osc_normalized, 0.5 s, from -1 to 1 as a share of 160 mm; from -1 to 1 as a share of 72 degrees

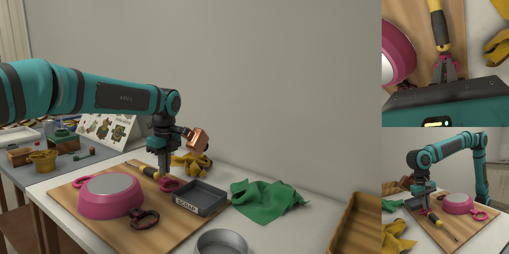R 708 268 62, 0 0 -100, 97 23 0, 8. Camera 308 -393 440, 58 76 -29, 80 -60 2

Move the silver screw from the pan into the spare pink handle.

[0.001, 0.000, -0.079, 0.000, 0.000, 0.000, 0.87]
